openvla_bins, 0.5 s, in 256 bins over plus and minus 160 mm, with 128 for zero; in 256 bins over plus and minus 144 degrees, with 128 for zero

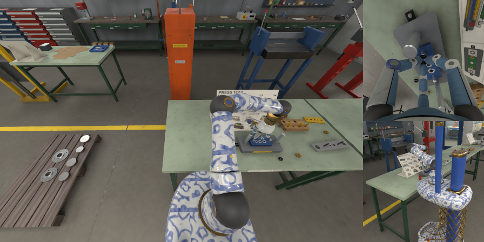R 476 101 767, 0 65 76, 78 -48 41, 10, tips 0 -13 144, 12 6 144, -11 6 144. Base. Head 0 50. Camera 1604, 0 -65 -76

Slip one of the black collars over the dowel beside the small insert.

129 134 135 128 128 128 0 128 128 128 128 128 128 128 128 128 128 128 128 128 128
